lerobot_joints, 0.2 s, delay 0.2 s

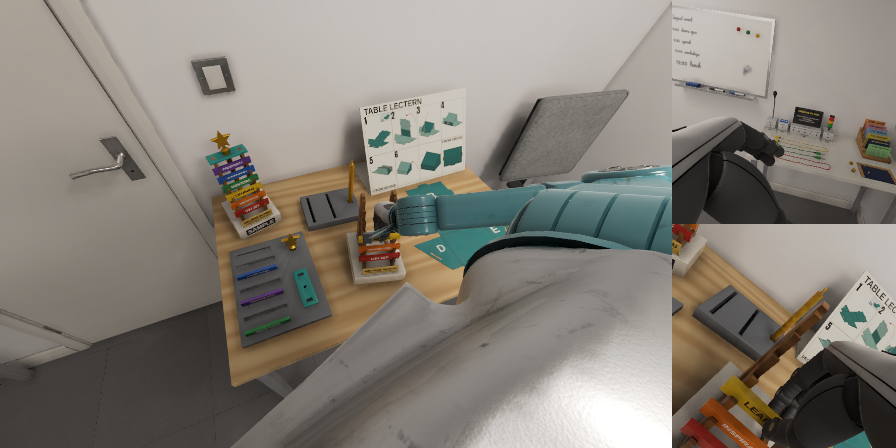R joints -26 70 -8 132 11 -72 89, 314 -406 940, 0 -1 -100, 82 -57 1, 4, tips 15 37 124, 21 55 125, 4 56 125. L joints 26 119 -5 138 -118 89 -22, 381 484 1344, 75 14 -64, 15 -99 -4, 96, tips 15 12 123, 21 -106 124, 4 -106 125. Torso joints 428. Base. Head -42 51. Camera 90 -51 1479, 47 -42 -77, -67 -75 0
{"right_j1.pos": -26.4, "right_j2.pos": 69.9, "right_j3.pos": -8.0, "right_j4.pos": 131.9, "right_j5.pos": 11.1, "right_j6.pos": -71.9, "right_j7.pos": 88.9, "right_grip.pos": 4, "right_thumb_x.pos": 15.3, "right_thumb_y.pos": 37.0, "right_thumb_z.pos": 124.3, "right_index_x.pos": 20.8, "right_index_y.pos": 55.3, "right_index_z.pos": 125.1, "right_middle_x.pos": 4.2, "right_middle_y.pos": 55.8, "right_middle_z.pos": 125.0, "left_j1.pos": 26.1, "left_j2.pos": 118.6, "left_j3.pos": -5.3, "left_j4.pos": 137.6, "left_j5.pos": -118.3, "left_j6.pos": 89.4, "left_j7.pos": -21.9, "left_grip.pos": 100, "left_thumb_x.pos": 15.1, "left_thumb_y.pos": 12.0, "left_thumb_z.pos": 123.1, "left_index_x.pos": 21.2, "left_index_y.pos": -105.6, "left_index_z.pos": 124.3, "left_middle_x.pos": 4.1, "left_middle_y.pos": -106.2, "left_middle_z.pos": 125.3, "t1.pos": 428.0, "forward.pos": 0.0, "left.pos": 0.0, "turn_left.pos": 0.0, "pan.pos": -41.8, "tilt.pos": 50.8}

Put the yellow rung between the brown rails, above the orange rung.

{"right_j1.pos": -25.9, "right_j2.pos": 69.0, "right_j3.pos": -8.9, "right_j4.pos": 131.3, "right_j5.pos": 10.3, "right_j6.pos": -71.6, "right_j7.pos": 88.7, "right_grip.pos": 5, "right_thumb_x.pos": 15.2, "right_thumb_y.pos": 35.9, "right_thumb_z.pos": 124.2, "right_index_x.pos": 21.0, "right_index_y.pos": 56.7, "right_index_z.pos": 125.1, "right_middle_x.pos": 4.1, "right_middle_y.pos": 56.9, "right_middle_z.pos": 125.1, "left_j1.pos": 26.1, "left_j2.pos": 118.6, "left_j3.pos": -5.3, "left_j4.pos": 137.6, "left_j5.pos": -118.3, "left_j6.pos": 89.4, "left_j7.pos": -21.9, "left_grip.pos": 100, "left_thumb_x.pos": 15.1, "left_thumb_y.pos": 11.9, "left_thumb_z.pos": 123.1, "left_index_x.pos": 21.2, "left_index_y.pos": -105.6, "left_index_z.pos": 124.3, "left_middle_x.pos": 4.1, "left_middle_y.pos": -106.1, "left_middle_z.pos": 125.3, "t1.pos": 428.0, "forward.pos": 0.0, "left.pos": 0.0, "turn_left.pos": 0.0, "pan.pos": -41.8, "tilt.pos": 50.8}
